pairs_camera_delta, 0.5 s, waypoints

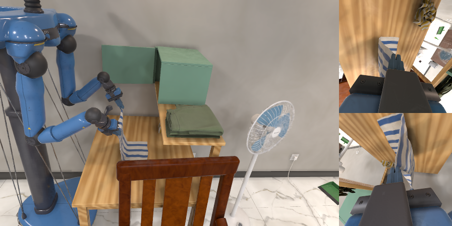R -282 109 1165, 31 43 85, -95 17 26, 2. L -316 -41 1397, 39 78 49, 92 -39 -10, 2. Base. Camera 932, 10 -87 -47

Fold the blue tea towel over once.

R: position x=-63 y=+46 z=+17 rotation rx=-1.2 ry=-7.6 rz=+4.1 grip=-2 | L: position x=-64 y=+48 z=+19 rotation rx=-1.0 ry=-4.3 rz=+7.6 grip=-1 | base forward=+0 left=+0 turn_left=+0.0
